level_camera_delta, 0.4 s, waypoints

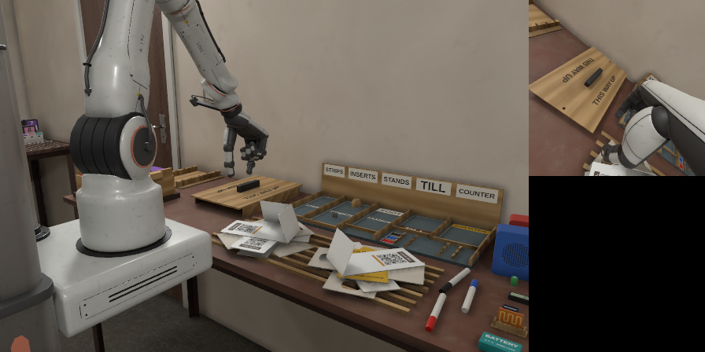R -79 300 1249, -7 99 -9, 60 12 79, 42, tips 21 23 177, 21 110 178, 9 62 106, -14 57 94, -30 55 84. Base. Camera 470, 0 25 97, 100 2 0

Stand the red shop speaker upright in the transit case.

R499500501500500500501t500500500i500500500m500500500r500501499l500500499 B500380499
